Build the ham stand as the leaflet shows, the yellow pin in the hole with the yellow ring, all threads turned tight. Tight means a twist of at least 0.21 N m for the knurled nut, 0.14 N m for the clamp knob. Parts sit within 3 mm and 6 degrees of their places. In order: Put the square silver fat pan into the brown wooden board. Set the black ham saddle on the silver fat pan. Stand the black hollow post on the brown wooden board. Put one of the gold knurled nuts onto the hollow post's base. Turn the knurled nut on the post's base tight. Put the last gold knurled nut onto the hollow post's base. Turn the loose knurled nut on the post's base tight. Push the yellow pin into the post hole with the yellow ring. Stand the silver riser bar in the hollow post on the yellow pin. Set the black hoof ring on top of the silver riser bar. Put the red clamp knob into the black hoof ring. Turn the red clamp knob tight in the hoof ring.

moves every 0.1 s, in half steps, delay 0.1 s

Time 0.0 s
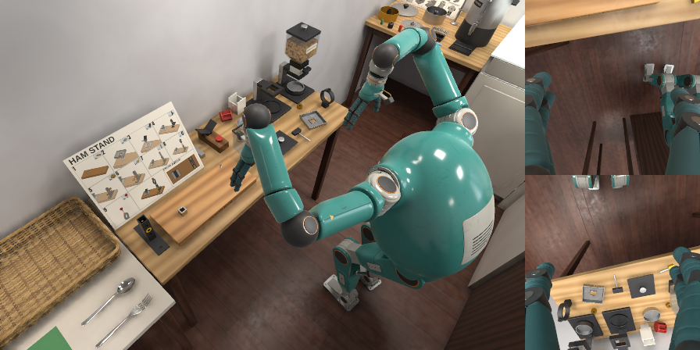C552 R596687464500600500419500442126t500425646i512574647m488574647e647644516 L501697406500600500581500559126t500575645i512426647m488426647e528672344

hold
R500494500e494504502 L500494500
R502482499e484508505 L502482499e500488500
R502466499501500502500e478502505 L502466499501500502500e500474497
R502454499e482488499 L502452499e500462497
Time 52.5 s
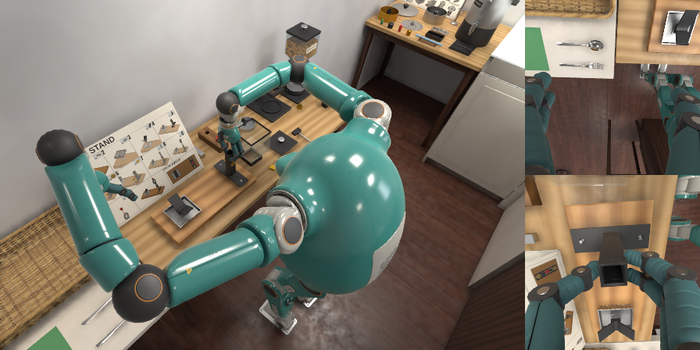C552 R479724450500600500573500432022t500481645i512519647m488520646e538662495 L411670351500600500568499573126t500575645i512426647m488426647e452639294

hold
R500504500
R500512500
R500516500
R500512500
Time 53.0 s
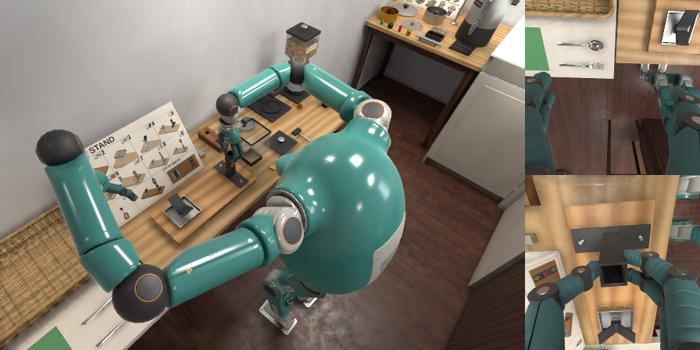C552 R479726450500600500573500432022t500481645i512519647m488520646e538663495 L411670351500600500568499573126t500575645i512426647m488426647e452639294

R501506498
hold
hold
R502504497
R502508497
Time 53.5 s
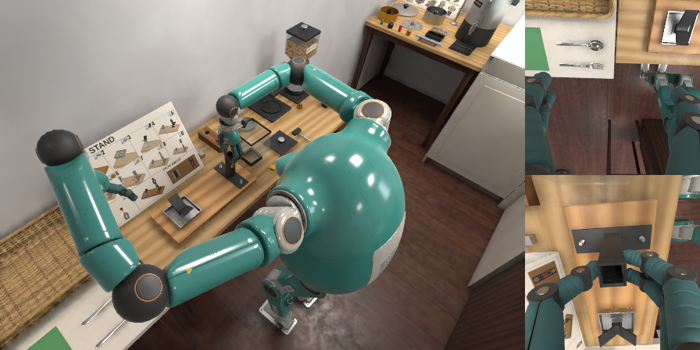C552 R478727450500600500573500432022t500480645i512519646m488519646e538664495 L411670351500600500568499573126t500575645i512426647m488426647e452639294

hold
R502506497500500500500
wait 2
R501502498
R503500499
R503502499
R501508498
hold
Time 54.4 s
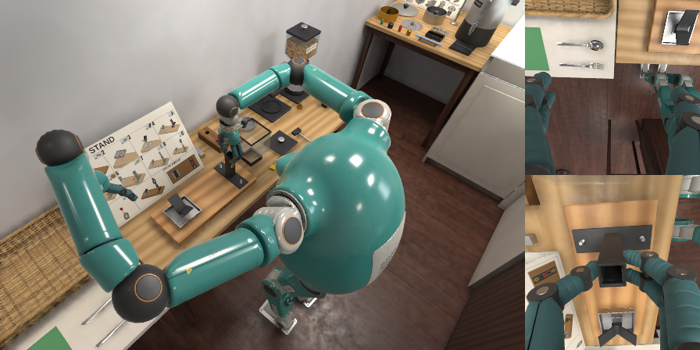C552 R478727450500600500573500432022t500480645i512519646m488519646e538664495 L411670351500600500568499573126t500575645i512426647m488426647e452639294

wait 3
R502504501
hold
R501506503
R501508503
hold
hold
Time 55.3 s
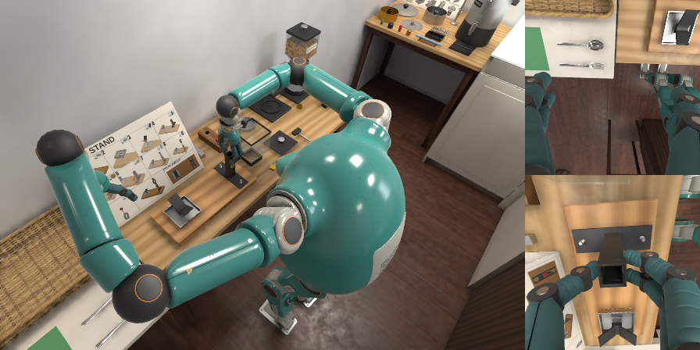C552 R478727450500600500573500432022t500480645i512519646m488519646e538664495 L411670350500600501568499573126t500575645i512426647m488426647e452639294

R501500503
R501492503
hold
hold
R500498500
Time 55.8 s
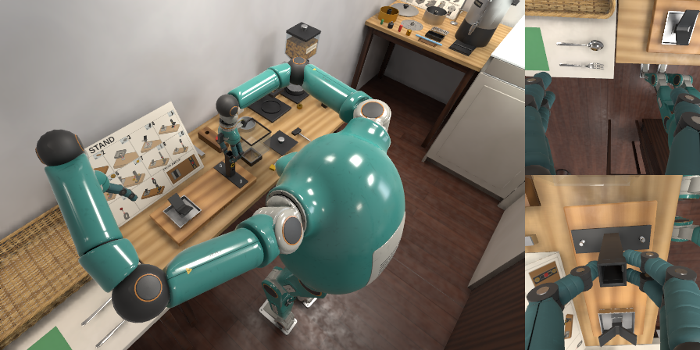C552 R479726450500600500573500432022t500480645i512519646m488519646e538664495 L411670351500600500568499573126t500575645i512426647m488426647e452639294

R500502500
hold
hold
hold
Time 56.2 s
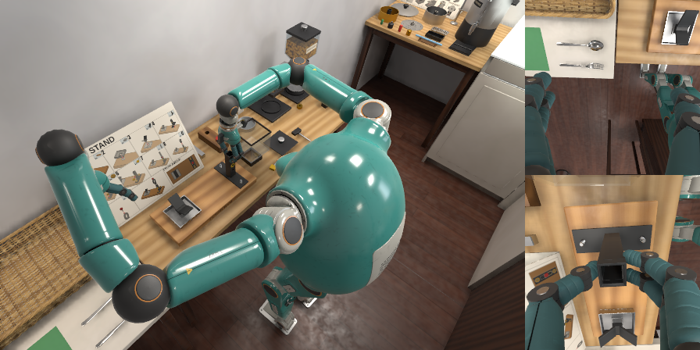C552 R479727451500600500573500432022t500480645i512519646m488519646e538664495 L411670351500600501568499573126t500575645i512426647m488426647e452639294

R500502500t500513495i500489496m500489496
Rt500501500i500499500m500499500
Rt500499500i500501500m500501500
R500496500t500498500i500503500m500503500
R500470500500506500500t500497500i500504500m500504500
R498444508500520500500t500493500i500509500m500508500e503462502
R490450536498552499500t500491500i500509500m500508500e512466507
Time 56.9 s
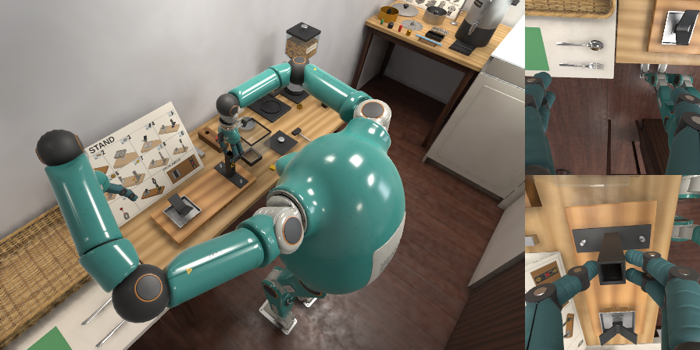C552 R479724451500600500572500430029t500477645i512522647m488522646e538663495 L411670351500600500568499573126t500575645i512426647m488426647e452639294

R481476563497584498500m500506500e516484512
R473498574495600497500t500497500
R465510575498604496500t500499500m500502500
R464512565498604496500
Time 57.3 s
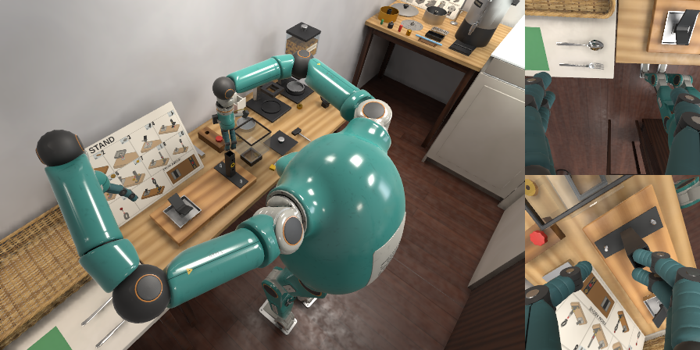C552 R475718462501600498525498403045t500468645i512531647m488530646e541658497 L411670351500600500568499573126t500575645i512426647m488426647e452639294

R469514554498602496500
R474516548499602495500e492504493
R480516546499602495500e492502493
R485516545499602495500e497504498
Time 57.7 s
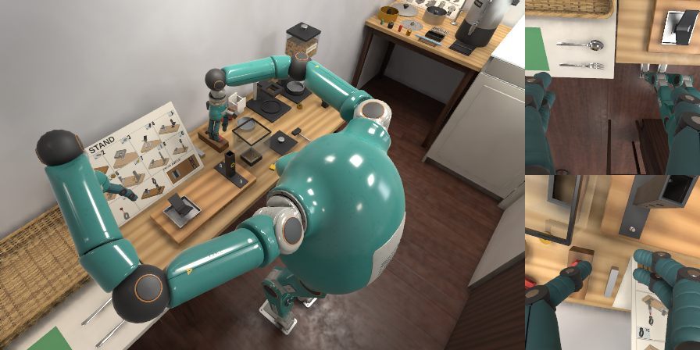C552 R468721474502600495450497414046t500468645i512531647m488531646e539660496 L411670350500600501568499573126t500575645i512426647m488426647e452639294

R490520545499602495500e500508500
R497522549498602492500e502510504
R501518549498602492500e505510503
R507522551498604492500e508512507
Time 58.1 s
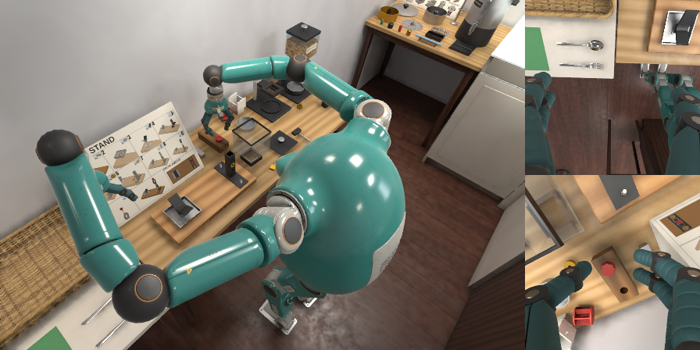C552 R466725485502600493404500473046t500468645i512531647m488531646e539662496 L411670351500600501568499573126t500575645i512426647m488426647e452639294

R509520552501602491500e510508506
R516526549499602490500e511512509
R519524543499602490500e515510511
R523524536500602488500e520508514
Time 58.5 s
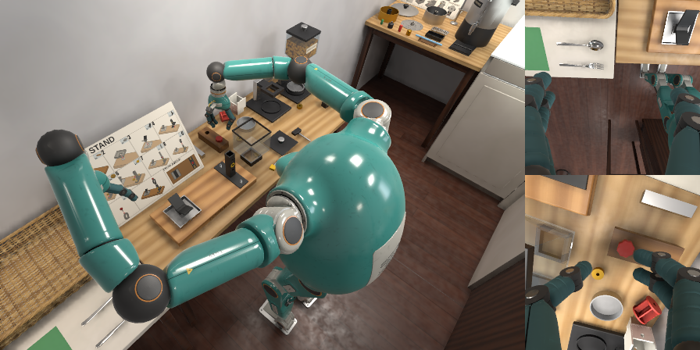C552 R469730497503599490418508556046t500468645i512531647m488531646e542665498 L411670351500600501568499573126t500575645i512426647m488426647e453639294

R528526528500602488500e522510518
R536528518498602487500e532510521
R540524512498602487500e536506521
R542528504499602486500e538506522
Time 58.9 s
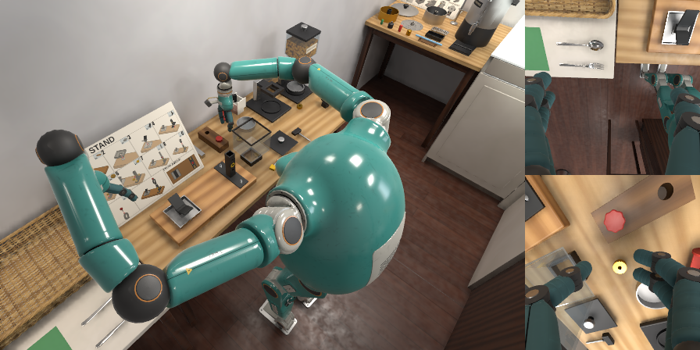C552 R474735502503599488471512595046t500468645i512531647m488531646e546666501 L411670351500600501568499573126t500575645i512426647m488426647e452639294

R543532502500602484500e536506521
R539534504500602484500e532508516
R530534508500604484500e524510510
R518540517500604484500e508516502
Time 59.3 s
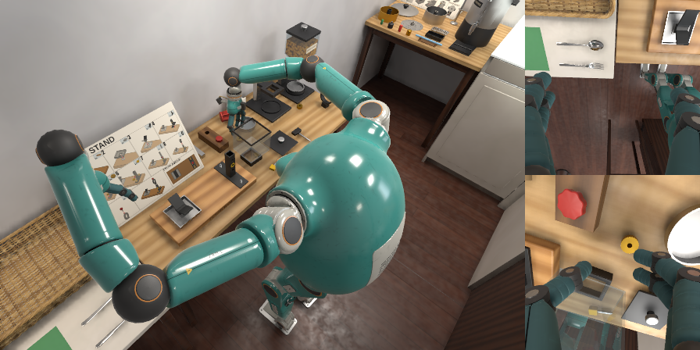C552 R483742503504599486546511588046t500468645i512531647m488531646e554668505 L411670351500600500568499573126t500575645i512426647m488426647e452640294

R506546522500598484500e495522497
R497546517500576488500
R497544510501550491500
R497526505500524496500
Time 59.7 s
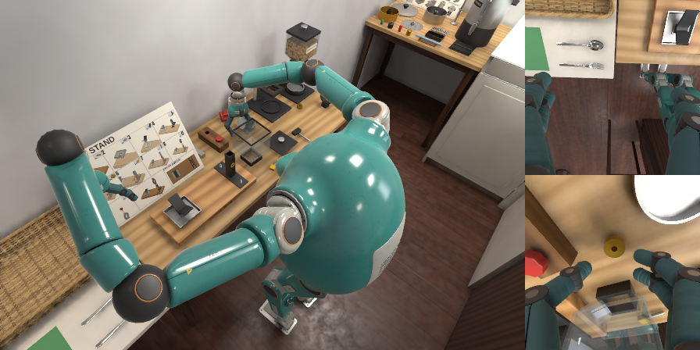C552 R486751506504599483593502538046t500468645i512531647m488531646e554672505 L411670351500600500568499573126t500575645i512426647m488426647e452640294

R499510502
hold
R500500500500500500500
R500502500
R503514499t500504499i500497499m500498500
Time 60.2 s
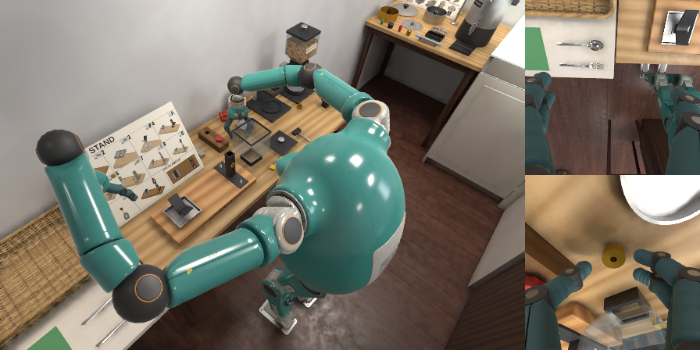C552 R485755507504598483596500527046t500468645i512531647m488531646e553674504 L411670351500600501568499573126t500575645i512426647m488426647e452639294

R504524498t500501500i500499500
R504526498t500503500i500497500m500498500
R500520500t500499500i500500501m500500501
Rt500499500
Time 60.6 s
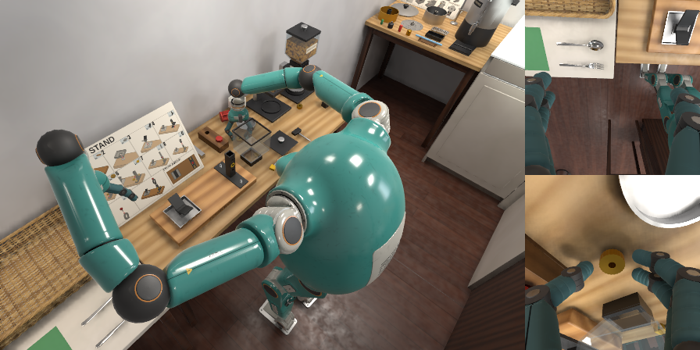C552 R486759507504598483596500527042t500470645i512529646m488529646e553677504 L411670351500600500568499573126t500575645i512426647m488426647e452640294

Ri500501500
R500502500
hold
Rt500504500i500496500m500495499
Ri500495500m500494499
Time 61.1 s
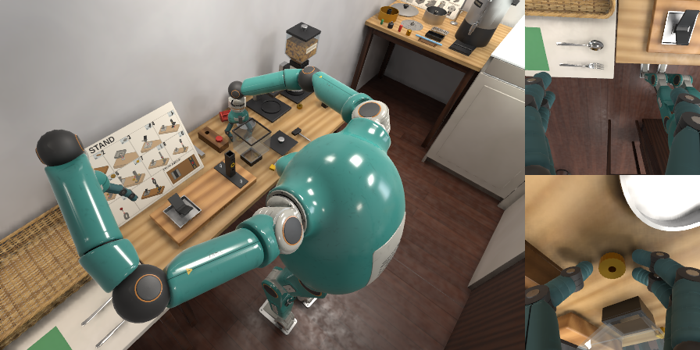C552 R486760507504598483596500527043t500469645i512529646m488530647e552678503 L411670351500600500568499573126t500575645i512426647m488426647e452639294

Rt500504500m500494499
Rt500504500i500495500m500495500
Rt500504500i500495500m500496500
Rt500504500m500496500
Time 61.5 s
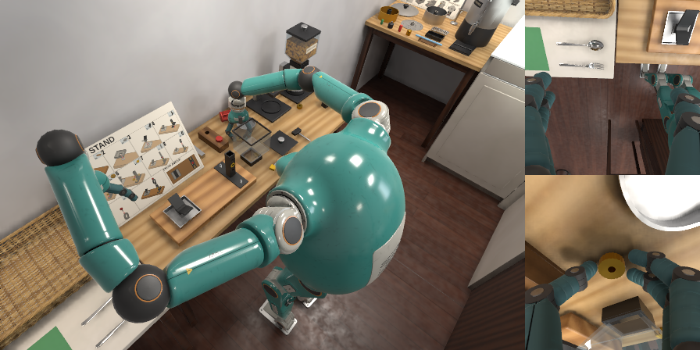C552 R486760507505598483596500527032t500475645i512525646m488523646e552678503 L411670351500600500568499573126t500575645i512426647m488426647e452639294

Rt500504500i500495500m500496500
Rt500504500i500495500m500496500
Rt500504500m500496500
Rt500499500i500495500m500501500
Rt500504499i500497499m500497499
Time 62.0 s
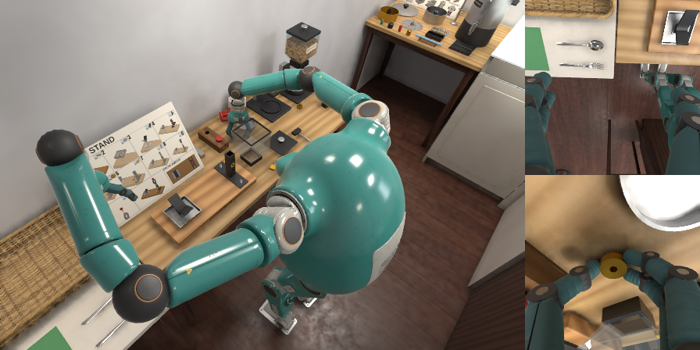C552 R486760507504598483596500527024t500479645i512520647m488519647e552678503 L411670351500600500568499573126t500575645i512426647m488426647e452639294

Rt500512496i500492497m500491497
Rt500520492i500487495m500485495
Rt500515494i500489496m500489496
Ri500490497
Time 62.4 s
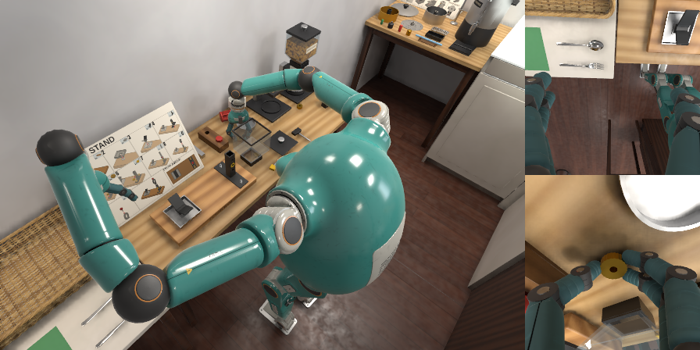C552 R486760507504598483596500527021t500481645i512518646m488518646e552678503 L411670351500600500568499573126t500575645i512426647m488426647e452640294

Rt500513495
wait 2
R499470497501488503500
R499440490501470505500
R488428472502442513500t500514494i500489496m500489496e507456509
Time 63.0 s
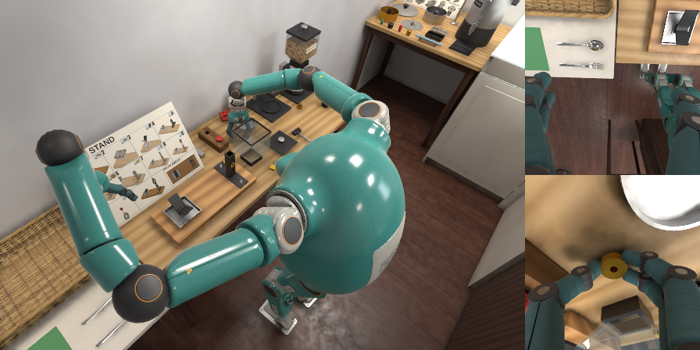C552 R486758506504599483595501531021t500481645i512518646m488518646e553676504 L411670351500600500568499573126t500575645i512426647m488426647e452640294

R476438454502416517500t500515494i500488496m500488496e497462501
R462448450503404518500t500517493i500486495m500486495e482474492
R455460455506402517500t500519492i500485494m500484494e471484486
R453464458506400517500e468488484
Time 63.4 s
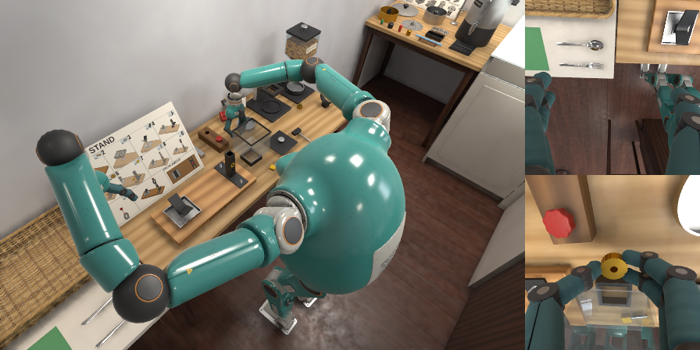C552 R481744498501599487564509577020t500481645i512518646m488518646e553669504 L411670350500600501568499573126t500575645i512426647m488426647e453639294

R456466460504402516500e471488483
R463466460507402516500
R472464461510400515500
R481464457509400512500
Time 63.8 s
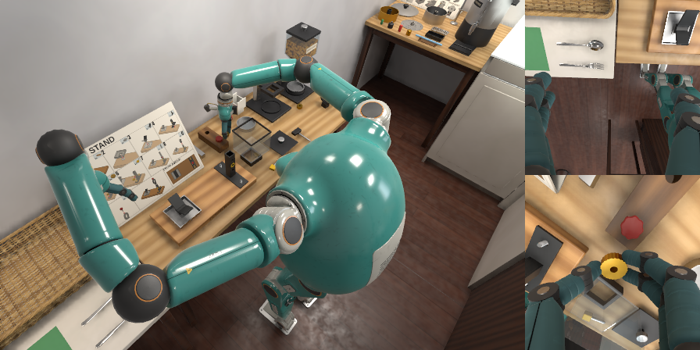C552 R471737490497600491494509599020t500481645i512518646m488518646e546666501 L411670351500600500568499573126t500575645i512426647m488426647e452639294

R492460454509402512500e495476497
R507456448512402512500e505470503
R522452443512400512500e514470508
R544452437513402510500e524470514
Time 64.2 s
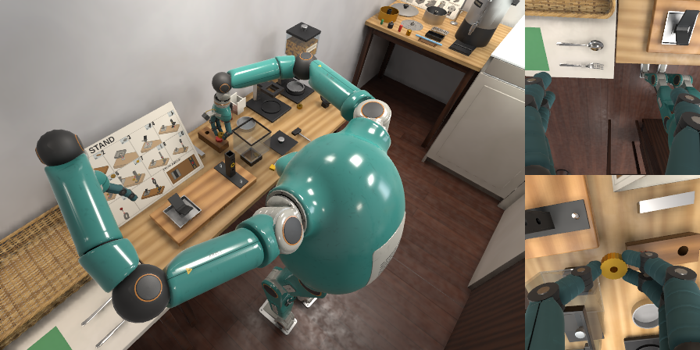C552 R469728480493600495427499569020t500481645i512518646m488518646e545661500 L411670351500600500568499573126t500575645i512426647m488426647e452639294

R562452434514402508500e532466516
R576460426513406505500e533468515
R581472420514408504500
R577494415514408504500
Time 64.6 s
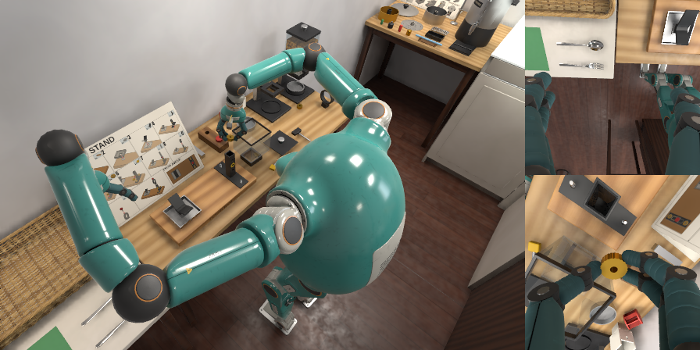C552 R481718465489599499401489501020t500481645i512518646m488518646e552654503 L411670351500600501568499573126t500575645i512426647m488426647e453639294

R564518415517408503500
R529550427517410503500
R495576446516416500500e450534475
R473592463514422499500e447542471
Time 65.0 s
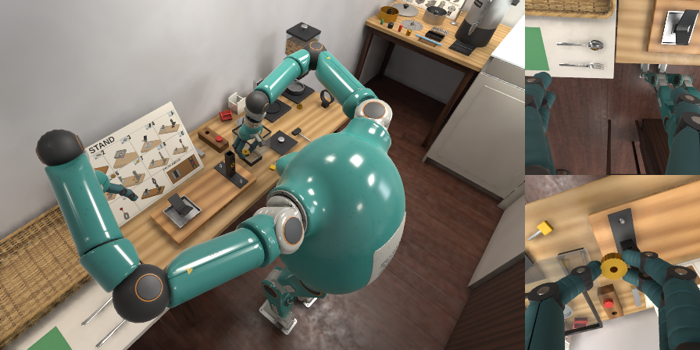C552 R494721448485599503423491436020t500481645i512518646m488518646e550655503 L411670350500600500568499573126t500575645i512426647m488426647e453639294

R465590480513430501500
R476576490511450502500
R489556496506472501500
R497530498503488499500
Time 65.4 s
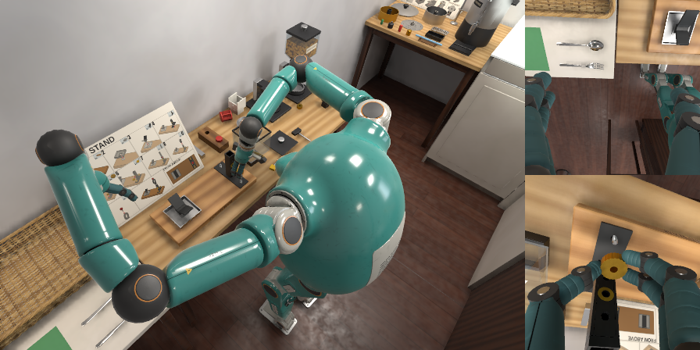C552 R488740442484599505464499407020t500481645i512518646m488518646e541664497 L411670351500600500568499573126t500575645i512426647m488426647e452639294

hold
R500500500500500500500
hold
R503500499
R509506496
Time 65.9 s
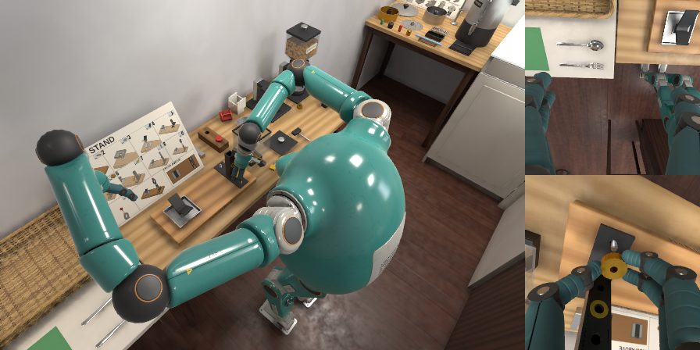C552 R487744442484599505469500405020t500481645i512518646m488518646e540666496 L411670351500600501568499573126t500575645i512426647m488426647e452639294

R513510494
R509508493
hold
R500500500
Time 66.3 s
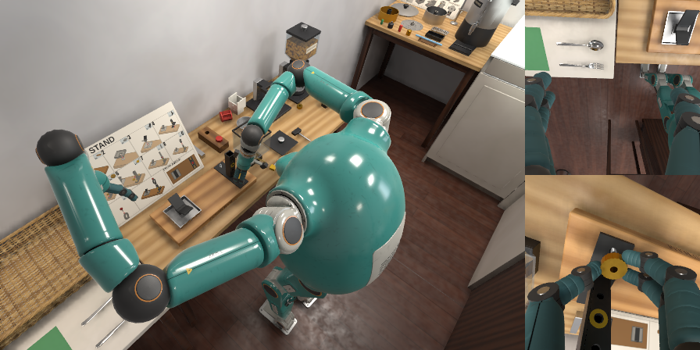C552 R489746441484599505469500405020t500481645i512518646m488518646e540667497 L411670351500600500568499573126t500575645i512426647m488426647e452639294

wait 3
R500502500
R500508500497500501500
R500512500
R500514500500500500500
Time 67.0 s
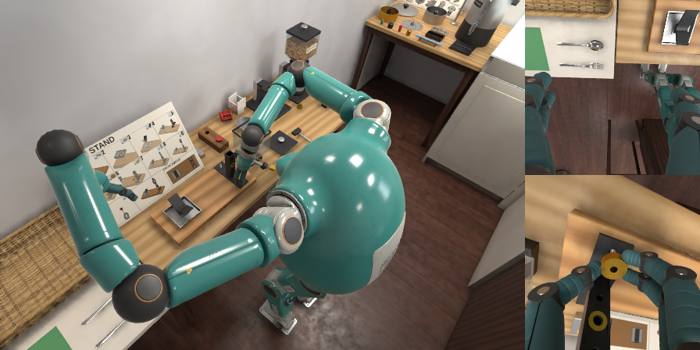C552 R489746441484599505469499405020t500481645i512518646m488518646e540668497 L411670351500600501568499573126t500575645i512426647m488426647e452639294

R501510498
hold
hold
hold
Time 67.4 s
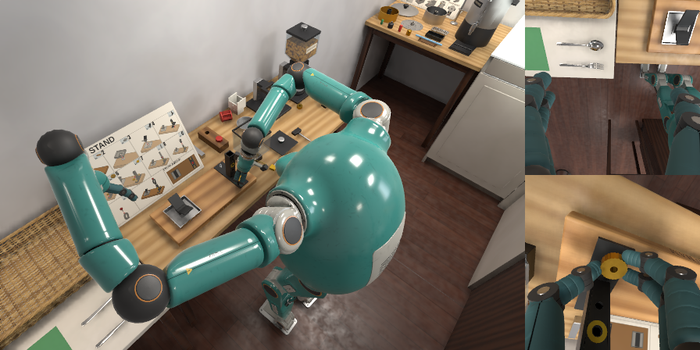C552 R489749441484599505469499405020t500481645i512518646m488518646e540669497 L411670351500600500568499573126t500575645i512426647m488426647e452639294

R500504500
R500506500
R500506500
R500502500
hold
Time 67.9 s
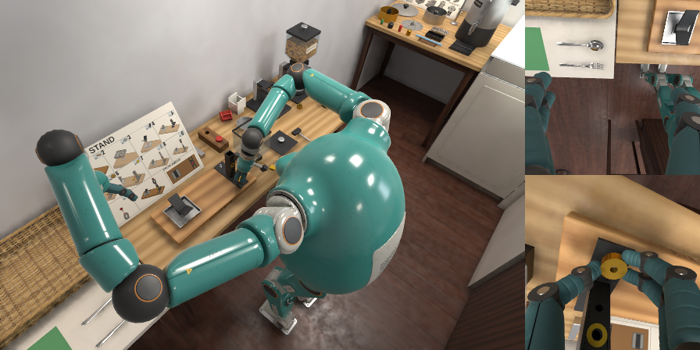C552 R489749441484599505469499405020t500481645i512518646m488518646e540670496 L411670351500600501568499573126t500575645i512426647m488426647e452639294

hold
R501500498500548500500t500513495i500490497m500489496
R501500498500588500500t500514495
R501502498500566500500t500513495
R500502500500524500500
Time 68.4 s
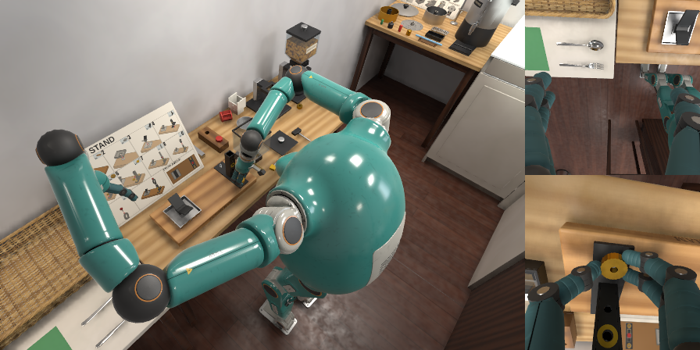C552 R489749441486599510440499420020t500481645i512518646m488518646e538672495 L411670351500600500568499573126t500575645i512426647m488426647e452639294

Rt500514495i500489496m500488496
Rt500516494i500487496m500486495
Rt500513495i500490496m500489496
Rt500504499i500497499m500496499
Rt500499500i500501500m500501500
R500500500t500498500i500502500m500502500
Rt500497500i500503500m500503500
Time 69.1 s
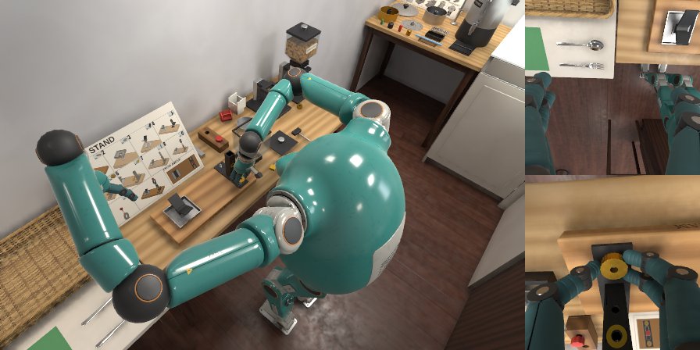C552 R489749441487598511432499427023t500479645i512520646m488519646e538673494 L411670351500600500568499573126t500575645i512426647m488426647e452639294

R500500500500500500500t500496500i500504500m500504500
Rt500491500i500509500m500510500
Rm500508500
hold
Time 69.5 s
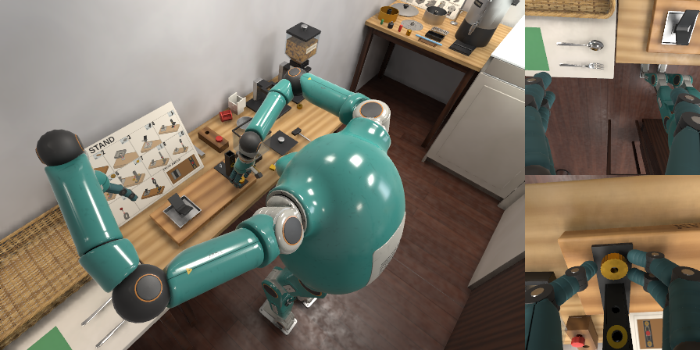C552 R490749441487599511432499427037t500473645i512526646m488526647e538673494 L411670351500600500568499573126t500575645i512426647m488426647e452639294

hold
hold
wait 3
R499500497501502498500
hold
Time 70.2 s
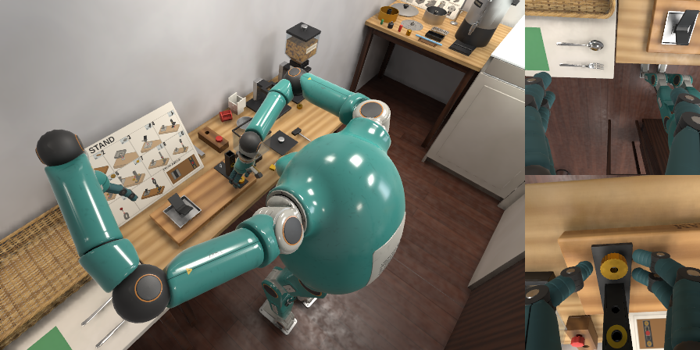C552 R490749440487599511432500427043t500469645i512530646m488530647e538673494 L411670351500600501568499573126t500575645i512426647m488426647e452639294

hold
hold
R490500489
R484500479e481496482
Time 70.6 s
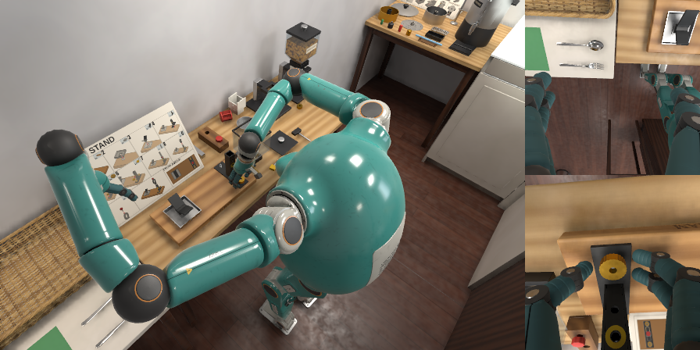C552 R489749439488599512431500427043t500469645i512530646m488530647e536674493 L411670351500600500568499573126t500575645i512426647m488426647e452639294

R493500477501500503500
R503500479
R507500476
R502500476t500505500
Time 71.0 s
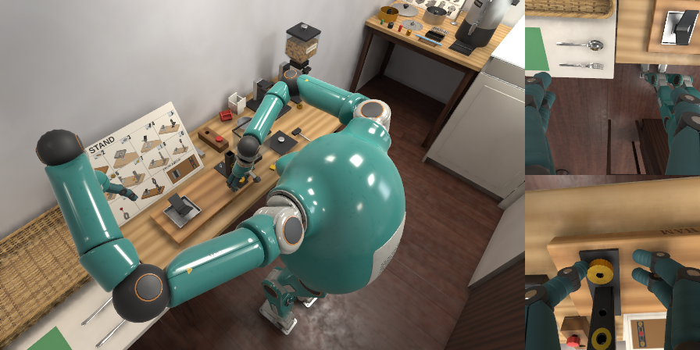C552 R488749436487598512431500427048t500465646i512530646m488530647e534673490 L411670351500600500568499573126t500575645i512426647m488426647e453639294

R495500476t500506500
R490500478
R485500482t500508499
R480500486
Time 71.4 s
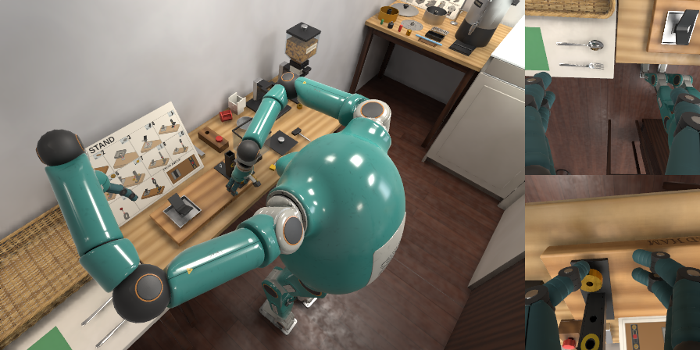C552 R488749431487598512431500428047t500466646i512530646m488530647e531674488 L411670350500600500568500573126t500575645i512426647m488426647e453639294

R476500490500498500500t500507499
R474500497
R474500505t500501500
R476500509t500497500
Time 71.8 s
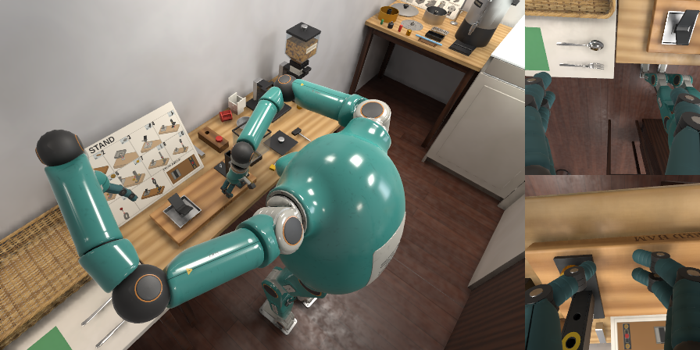C552 R483749429487598512432500427040t500473645i512530646m488530647e528674484 L411670350500600501568499573126t500575645i512426647m488426647e453639294

R481500517t500496500
R488500521t500495500
R494502526t500495501
R500502528t500493501
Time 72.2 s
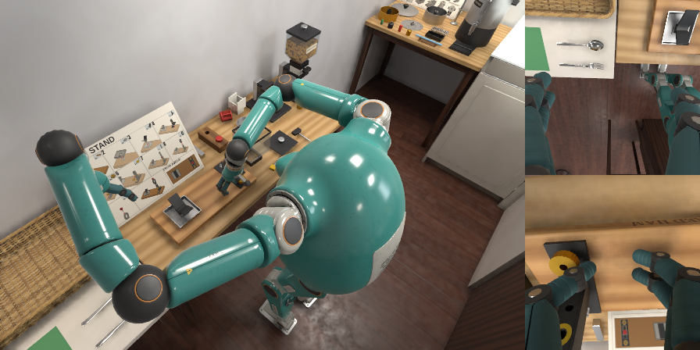C552 R479749433487598512432500427039t500473644i512530646m488530647e529674485 L411670350500600501568499573126t500575645i512426647m488426647e453639294

R510502527
R517504522t500491502
R525504517t500490502
R530504513t500489502
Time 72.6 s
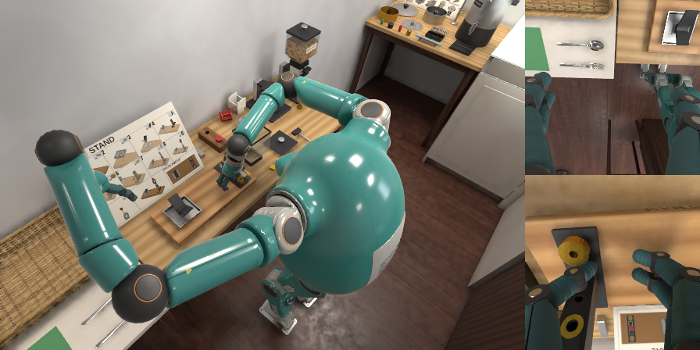C552 R480749438486598512432499427040t500473645i512530646m488530647e532673489 L411670351500600501568499573126t500575645i512426647m488426647e453639294

R532506505t500489501
R531504495t500492501
R524500491t500498500
R519500491t500501500
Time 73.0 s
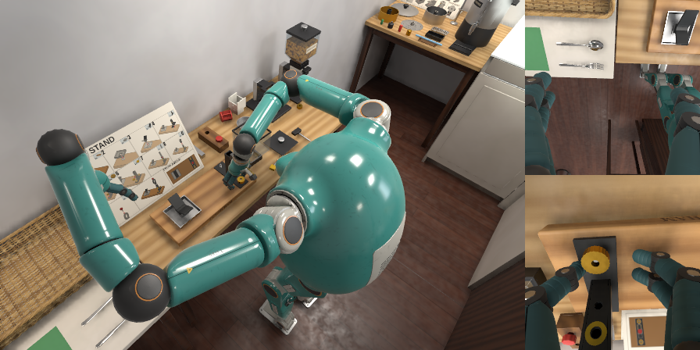C552 R485749438487598512432500427051t500461646i512530646m488530647e534674491 L411670351500600500568499573126t500575645i512426647m488426647e453639294

R516502489t500506499
R512502484t500507499
R508500479
R501500478t500506499
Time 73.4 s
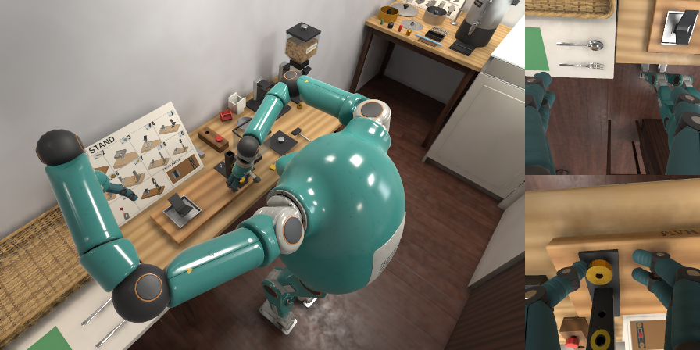C552 R488750436487598512432500427049t500464646i512530646m488530647e534674491 L411670351500600500568499573126t500575645i512426647m488426647e453639294

R494500478t500507499e485496486
R490500478
R485498482t500508499
R480498486
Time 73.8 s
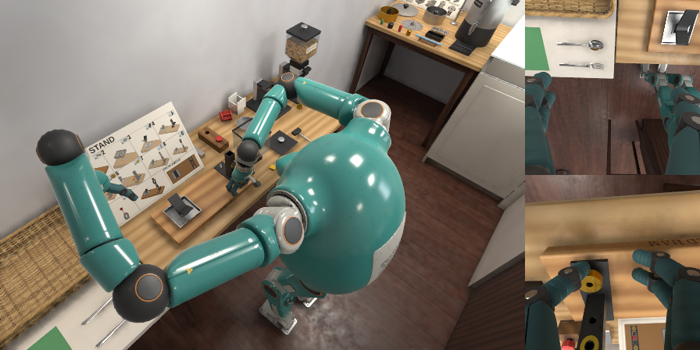C552 R488750431487598512432500427046t500467646i512530646m488530647e531674488 L411670351500600500568500573126t500575645i512426647m488426647e452639294

R476500490t500506499
R471500497
R475500504t500501500
R478500510t500498501
